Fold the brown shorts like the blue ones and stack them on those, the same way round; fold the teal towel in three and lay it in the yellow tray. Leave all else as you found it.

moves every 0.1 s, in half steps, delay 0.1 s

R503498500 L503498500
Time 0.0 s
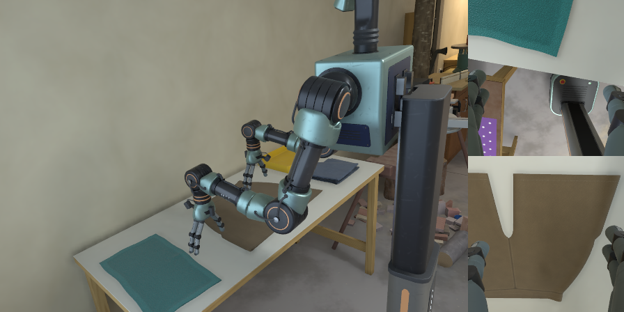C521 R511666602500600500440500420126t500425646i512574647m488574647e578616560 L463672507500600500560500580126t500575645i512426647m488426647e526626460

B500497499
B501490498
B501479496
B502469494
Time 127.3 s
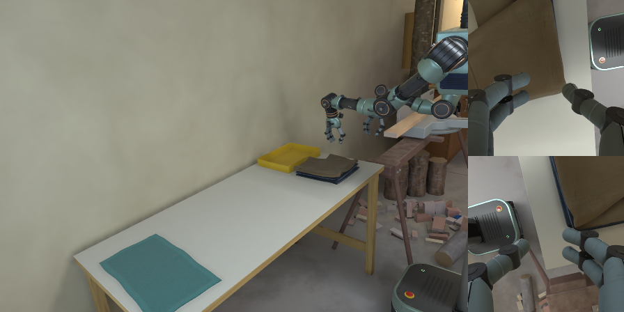C521 R683665722473594481443500582036t500473646i512526646m488526646e756627680 L627665705518598513557500418036t500527645i512474647m488474647e666603634

B508526507
B509530508
B511534509
B512538511
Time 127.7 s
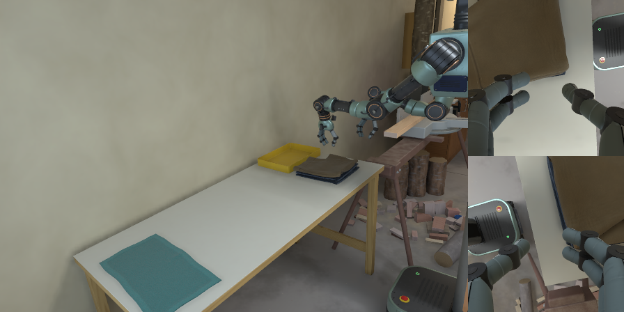C521 R670665714473594480442500581036t500473646i512526646m488526646e745627674 L614665696518598513559500419036t500527645i512474647m488474647e656603627

B512541512
B514544512
B515549513
B516552514
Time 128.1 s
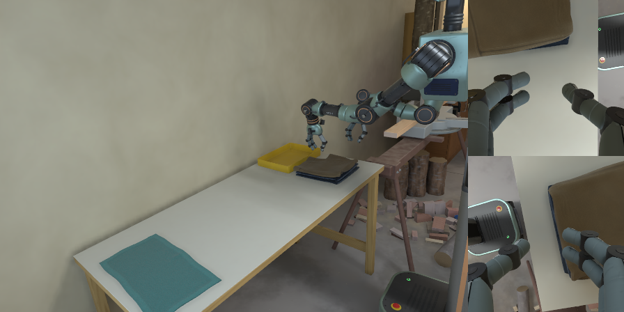C521 R650665701474594480439500579036t500473646i512526646m488526646e728627665 L595665682517598514561500421036t500527645i512474647m488474647e639603615

B517556516
B518558516
B519562517
B519563518
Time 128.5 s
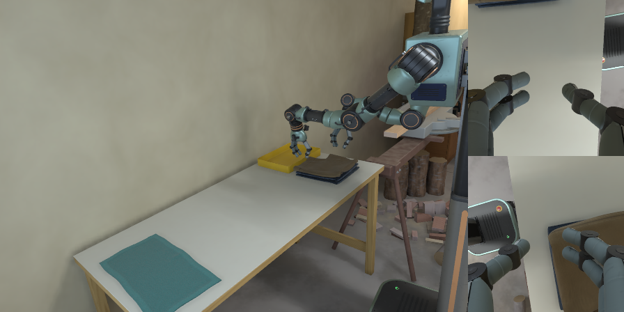C521 R624665683475594478435500576036t500473646i512526646m488526646e704627651 L570665661517598515565500424036t500527645i512474647m488474647e618603597

B520565518
B520567518
B521569519
B521571520
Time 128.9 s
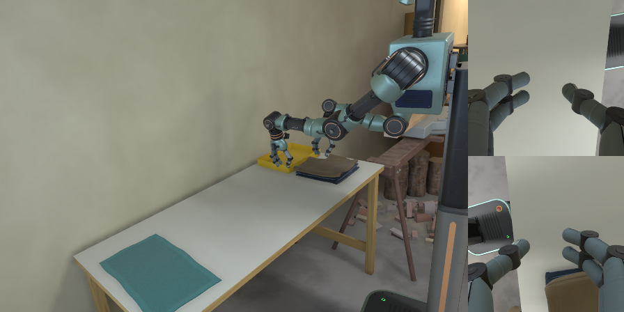C521 R595665661476594477431500573036t500473646i512526646m488526646e677627634 L542665636516598516569500428036t500527645i512474647m488474647e595603575

B522571520
B522572520
B522573520
B522574520
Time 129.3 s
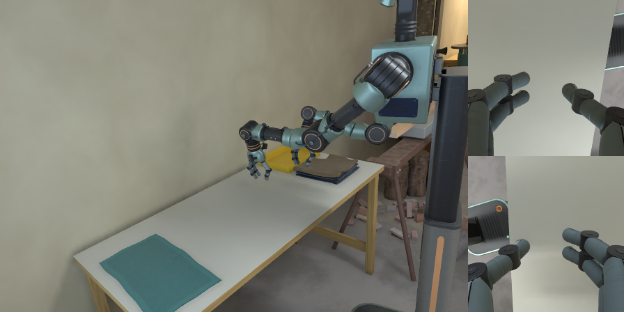C521 R565665635478594476427500568036t500473646i512526646m488526646e649627613 L514665607515597517573500432036t500527645i512474647m488474647e570603549

B522574520
B522573520
B522572520
B522570520
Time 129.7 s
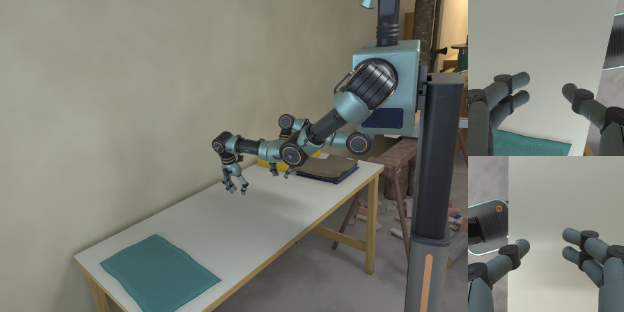C521 R536665607479595475423500564036t500473646i512526646m488526646e621627590 L487665576514597517577500436036t500527645i512474647m488474647e546603522

B521570520
B520567518
B520565518
B520563518
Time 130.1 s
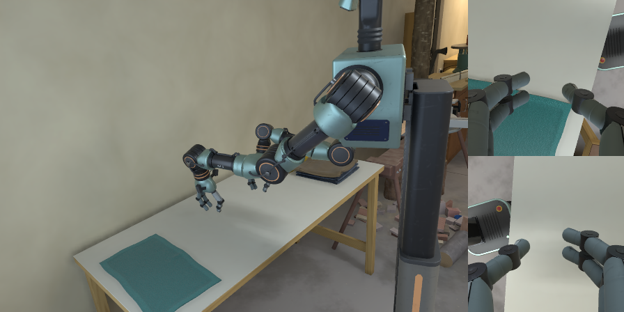C521 R510665579481594473419500559036t500473646i512526646m488526646e596627566 L463665545513597518581500441036t500527645i512474647m488474647e525603494

B518560517
B517557515
B517556515
B516552514
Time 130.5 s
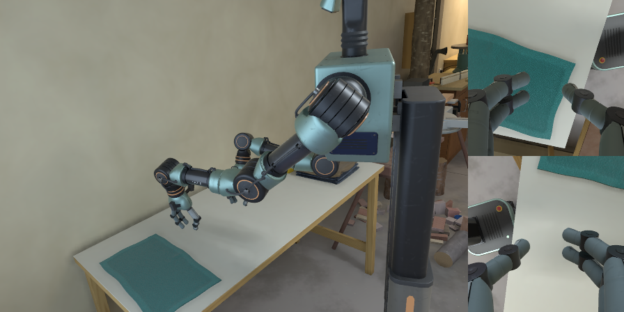C521 R489665553482595473417500555036t500473646i512526646m488526646e575627544 L444665517512597519583500445036t500527645i512474647m488474647e508603469

B515548513
B514544512
B513541512
B511537510
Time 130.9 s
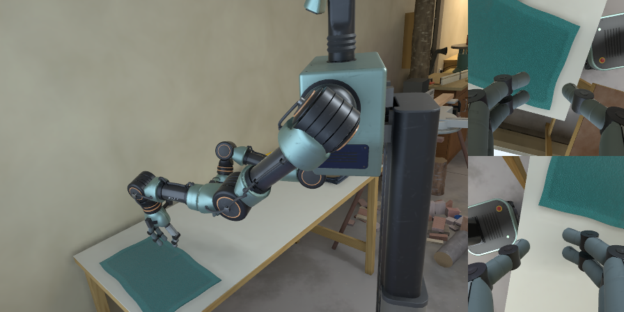C521 R473665532483595472415500552036t500473646i512526646m488526646e559627526 L429665494511597519586500448036t500527645i512474647m488474647e495603448

B510533509
B509528508
B508524507
B506519505
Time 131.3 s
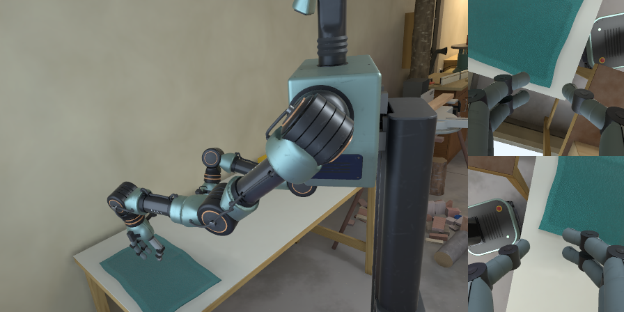C521 R463665517484595472413500550036t500473646i512526646m488526646e549627513 L420665478511597520587500451036t500527645i512474647m488474647e487603433

B505515504
B503510503
B502506502
hold
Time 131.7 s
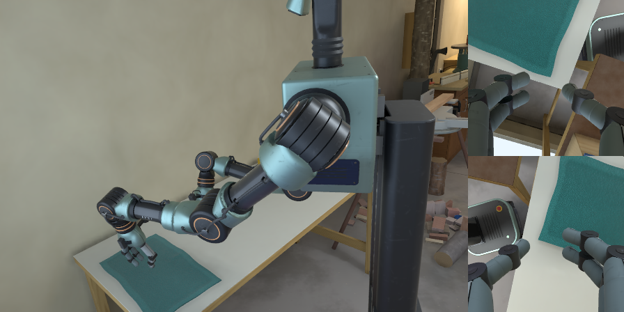C521 R459665511484595471413500549036t500473646i512526646m488526646e544627507 L417665472511597520587500451036t500527645i512474647m488474647e483603426

hold
hold
hold
hold
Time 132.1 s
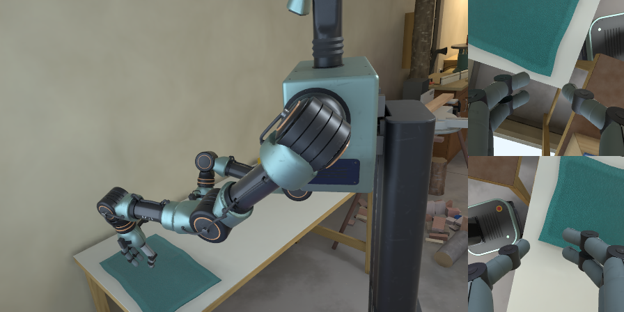C521 R459665512484594471413500549036t500473646i512526646m488526646e543627507 L417665472510598520587500452036t500527645i512474647m488474647e483603426

hold
hold
hold
hold
R503500500 L504500499
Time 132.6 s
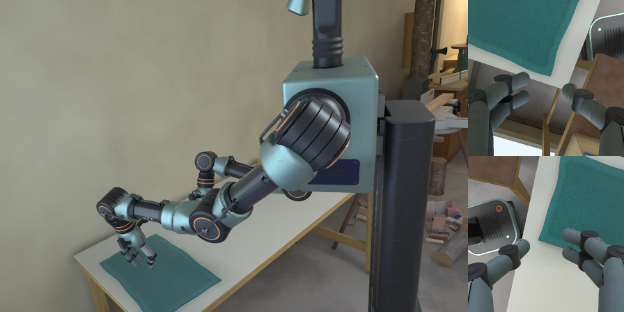C521 R459665511484594471413500549036t500473646i512526646m488526646e543627507 L417665472510597520587500452036t500527645i512474647m488474647e483603426

R502508499e496510501 L502508499e496506501
R502522499e496522501 L502520499e494520499
R502532499e496536501 L502532499e496532501
R502542499e498540501 L503542497e497538500
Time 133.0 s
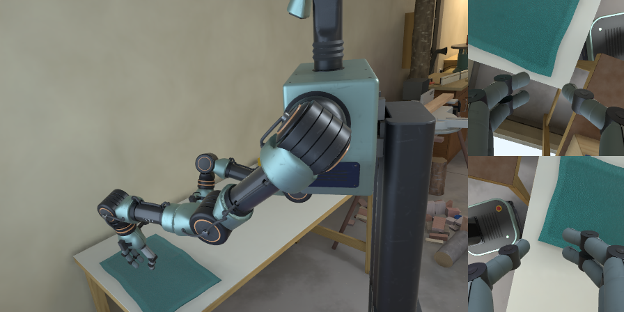C521 R459667512484594471413500549036t500473646i512526646m488526646e543630507 L417667472510598520587500452036t500527645i512474647m488474647e482606426

R502552499e500542500 L503554497e496540498
R502548499e498540501 L502548499e494536499
R502542499e498540501 L502540499e496538501
R502538499e496540501 L502536499e497538500
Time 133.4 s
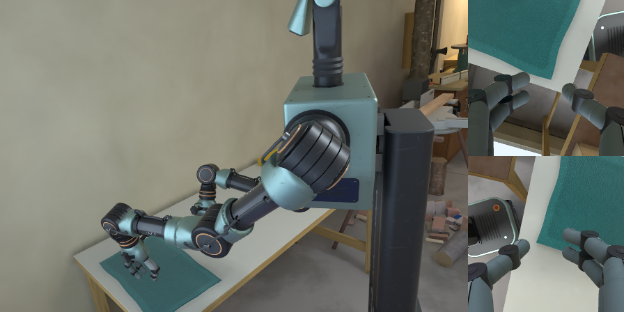C521 R459678512484594471413500549036t500473646i512526646m488526646e544639507 L417678472511597520587500452036t500527645i512474647m488474647e482614425

R503538497e497540500 L504538499e497538500
R503538497e498540501 L503538500e496536501
R502540499e497542503 L502540499e496538501
R502540499e497542503 L502540499e497540500
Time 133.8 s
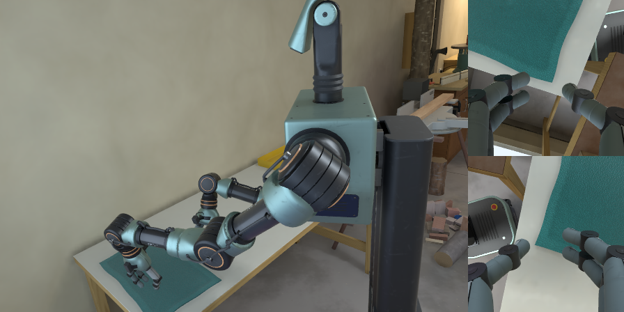C521 R459687511484594471413500549036t500473646i512526646m488526646e544648507 L417687472511597520587500452036t500527645i512474647m488474647e482623426

R503538500e497542503 L503538497e497540500
R503540500e497542503 L503540497e497540500
R502540499e496542501 L502538499e497540500
R502540499e496542501 L502538499e496538501
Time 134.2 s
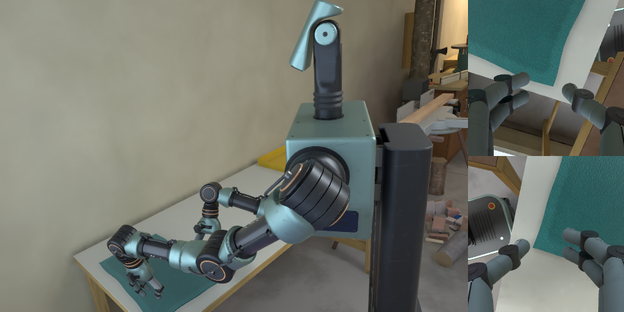C521 R459696512484594471413500549036t500473646i512526646m488526646e544657507 L417696472511597520587500452036t500527645i512474647m488474647e482633425

R502540499e496542501 L502538499e497540500
R502532499e496540501 L502534499e498540501
R502522499e494534502 L504524499e498534501
R502508499e496518501 Le498516501
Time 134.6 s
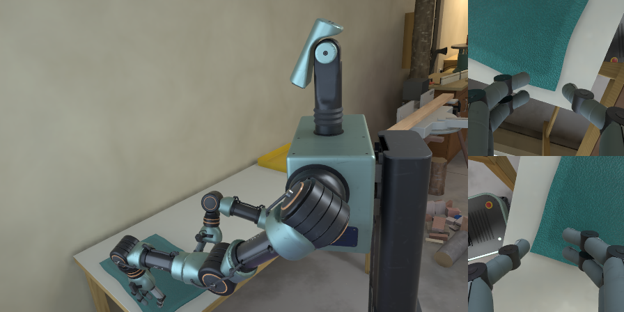C521 R459705512484594471413501549036t500473646i512526646m488526646e543666507 L417704472510597520587500452036t500527645i512474647m488474647e482642426

hold
L502498499
hold
hold
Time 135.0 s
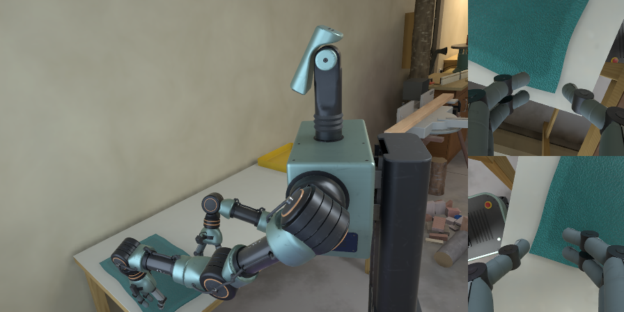C521 R459705512484594471413500549036t500473646i512526646m488526646e543668507 L417706472510597520587500452036t500527645i512474647m488474647e483644426

R502504499 L503502500
R501510502503500500500 L504508502501500502500
R503516503506502501500 L505516506
R503522503507502502500 L505520506503500503500
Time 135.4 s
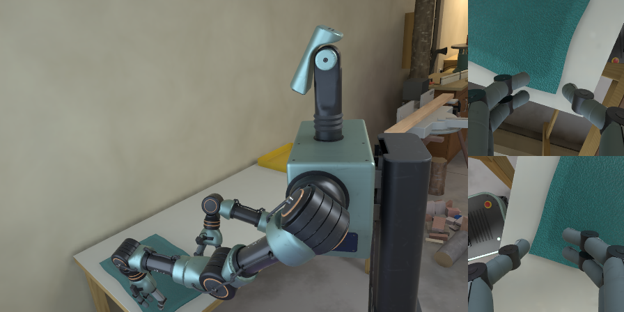C521 R459707512484595472413500549036t500473646i512526646m488526646e543668507 L417707472510597520587501452036t500527645i512474647m488474647e483644426

R503524503507502502500 L505522506
R501524502508502501500 L505524506503500503500
R501524502508502501500 L504526505503500503500
R501524502506502501500 L503524503501500504500
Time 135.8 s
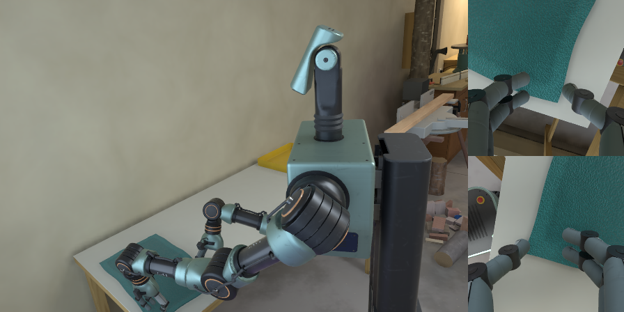C521 R459712513483596477413497550036t500473646i512526646m488526646e545669504 L417712474508597521587503452036t500527645i512474647m488474647e483645426

R500526500506502501500 L503524503
R502524499 L503524503501500502500
R502518499503500500500 L503518500
R500510500503500500500 L502510499501498502500
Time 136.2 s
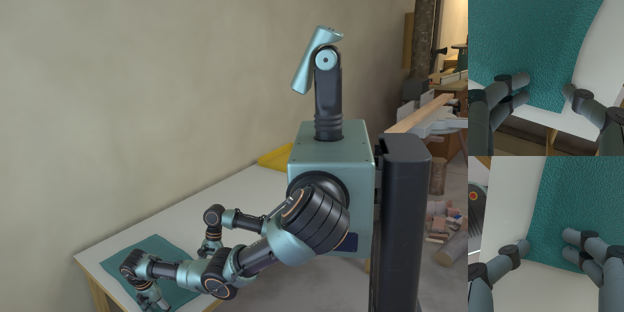C521 R459718513483597481414495551036t500473646i512526646m488526646e546669503 L417718475507597522587505452036t500527645i512474647m488474647e483644426

R500506500 L503506497
hold
Rm500500501 L502506499
Lt500501501
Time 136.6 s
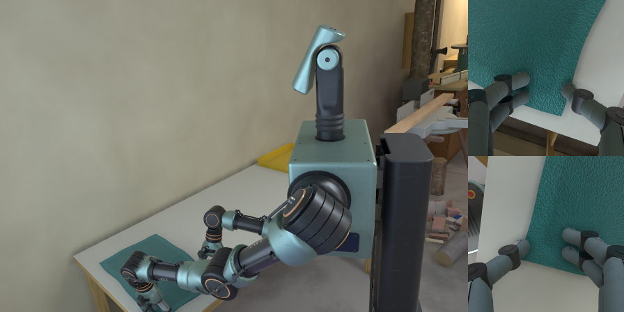C521 R459718513483597482414494551036t500473646i512526646m488526646e545669502 L418718475506597523588506452035t500526645i512474647m488474646e483644426

Rm500501501
Rt500504500i500496500m500497501 Lt500497501i500504500m500503501
Rt500505500m500496500 Lt500496500i500505500m500504500
Rt500505500i500495500m500496500 Lt500495500i500505500m500505500
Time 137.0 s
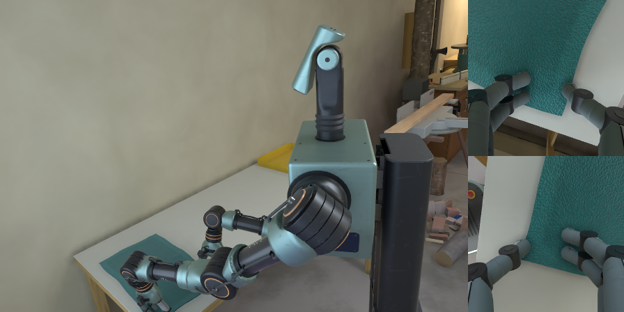C521 R459718513482597482414494551033t500474646i512525646m488525646e545669502 L417718475506597523588506452034t500526646i512476647m488474647e482644426

Rt500505500i500495500m500495500 Lt500495500i500505500m500505500
Rt500505500 Lt500495500i500505500m500505500
Rt500505500i500496500 Lt500495500i500505500m500505500
Rt500505500i500496500m500495500 Lt500495500i500505500m500505500
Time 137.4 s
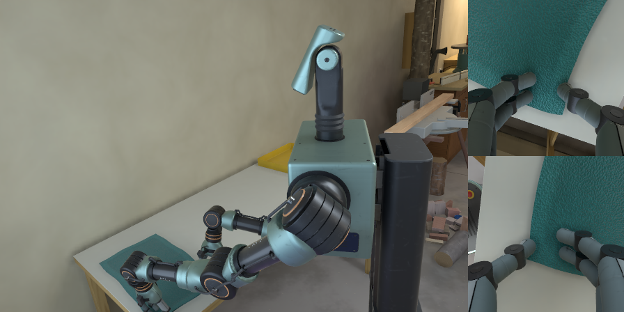C521 R459718513482597482414493551023t500480645i512519646m488522646e545669502 L417718475506597523588506452024t500521645i512482647m488478647e483644426

Rt500505500i500496500 Lt500495500i500505500m500505500
Rt500505500i500495500m500500501 Lt500495500i500505500m500506500
Rt500505500i500495500m500501500 Lt500496500i500505500m500506500
Rt500505500i500495500 Lt500496500i500506500m500506500
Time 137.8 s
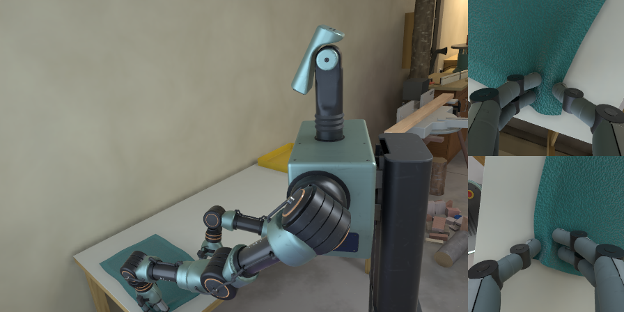C521 R459718513482597483414493551014t500486645i512515646m488521646e545669502 L417718475505597523588506452013t500515645i512487647m488481647e483644426

Rt500505500i500495500 Lt500495500i500506500m500506500
R504506499t500505500i500495500m500501501 Li500506500m500506500
Rt500505500i500495500 Lt500495500i500506500m500506500
Rt500505500i500494500 Lt500495500i500506500m500506500
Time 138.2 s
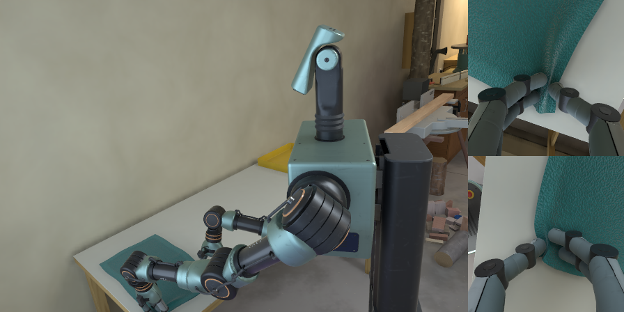C521 R459719513482597482414493551007t500492646i512510647m488522646e546669502 L417718476505597523588507452005t500512646i512493647m488486647e483644426

Rt500505500i500493499 Lt500494499i500507499m500506499
Rt500506500i500492499 Lt500492497i500508497m500506498
Rt500507497i500492497m500496500 Lt500479489i500518491m500516493
Rt500519489i500481491m500485496 Lt500469481i500526485m500524488
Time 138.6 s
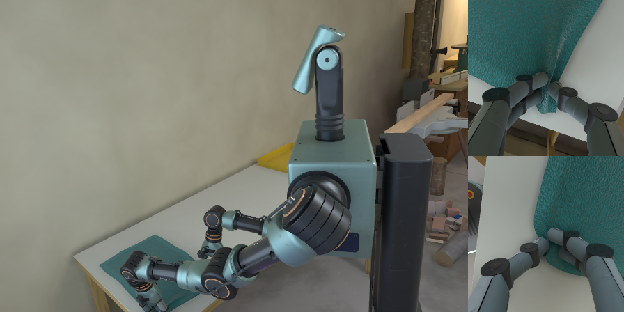C521 R459718513482597482414493551004t500495647i512510649m488522646e546669502 L417718475505597523588507452002t500511647i512494648m488489647e483644426

Rt500530479i500472484m500476491 Lt500466477i500529482m500526486
Rt500529479i500471484m500475490
Rt500523483i500477487m500478491
Ri500479487 Lt500467478m500522488
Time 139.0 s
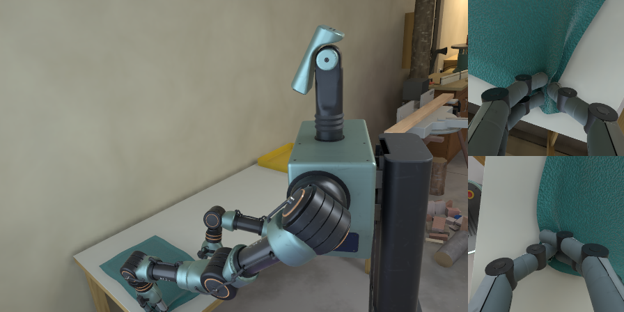C521 R459719513482597482414493551000t500504641i512500644m488517645e546669502 L417718476506597523588506452000t500510646i512494648m488493645e483644426

hold
hold
hold
hold
hold
Ri500481488
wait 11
R504500499 L505502496
R504486499e498482501 L505488496e499482498
R504468499e498464501 L505470496e497462500
R502452499e497454503 L503452497e498454501
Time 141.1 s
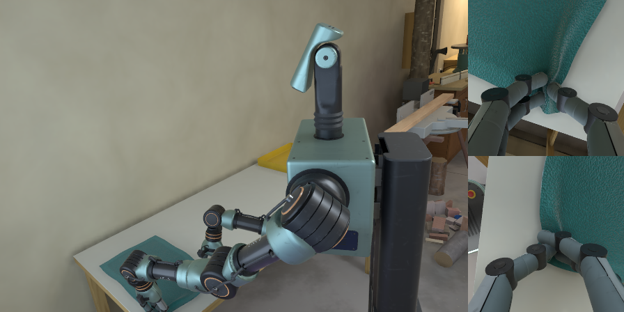C521 R459717513483597482414494550000t500504641i512499644m488517645e546668502 L417717475506597523588506452000t500509646i512494648m488494645e483644426

R502446499e496456501 L504446499e500456500
R502448499e496458501 L504448499e498456501
R502460499e497458503 L503460497e494454499
R502476499e497464503 L502476499e492458499
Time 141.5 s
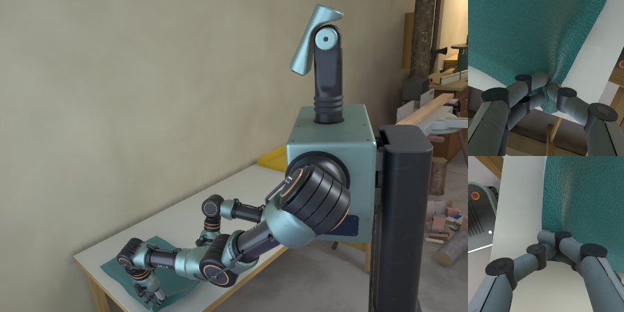C521 R459706513483597482414494551000t500504641i512499644m488517645e546658502 L418706475506597523588506452000t500509646i512494648m488494645e484635426

hold
hold
hold
hold
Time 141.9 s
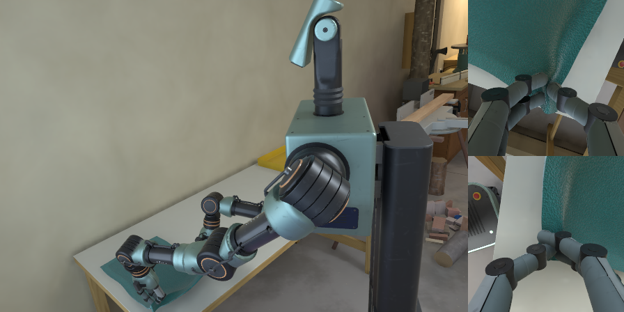C521 R459705513483597482414494551000t500504641i512499644m488517645e546654502 L417704475506597523588506452000t500509646i512494648m488494645e483630426

hold
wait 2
R499494498 L500494497
R496490498 L497488497503500500500
R492482496498498504500 L493480495506500501500
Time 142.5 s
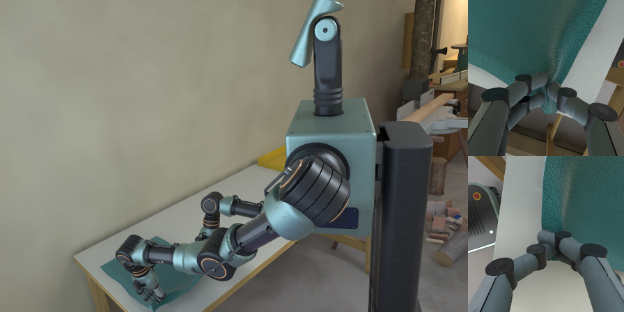C521 R459704513483597482414494551000t500504641i512499644m488517645e546654502 L417704475506597523588506452000t500509646i512494648m488494645e483630426

R487472497 L489474493506500501500
R482462497497496505500 L484466490507500499500
R476454494496496508500 L478456489510500500500
R471446496495496509500 L474448488513498500500
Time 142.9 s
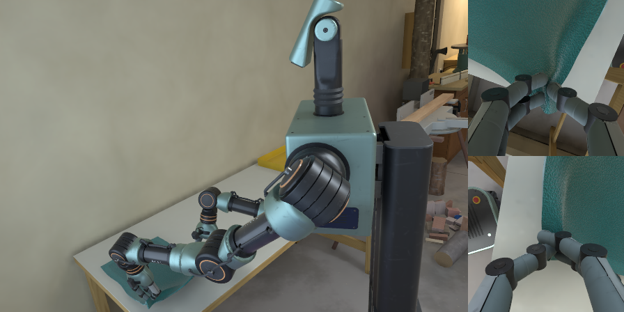C521 R455698512480596480413492549000t500504642i512499644m488517645e543654503 L414698474506596528588508453000t500509646i512494648m488494645e482630424

R465438495495494509500 L473440489514498499500
R465436498496494511500 L473436489516498500500
R465432498497494513500 L473432489514498501500
R464432501499494511500 L477434491509496505500
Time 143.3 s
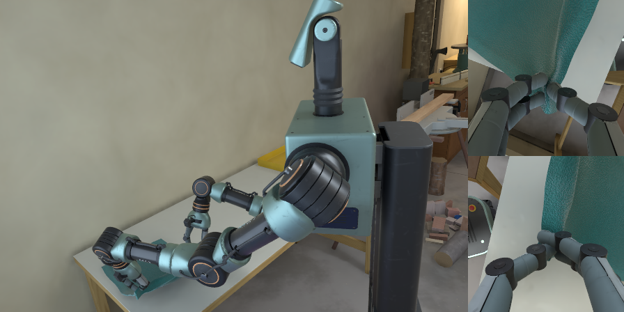C521 R447685512473593476412487546000t500504641i512499644m488517645e538652504 L408686472506592538588513455000t500509646i512493648m488494645e479629420

R463432502502494512500 L476432494508494509500
R464432504502496512500 L479432494506494511500
R463430505502496512500 L478430492506494511500
R462432508502494512500 L478430492506494511500
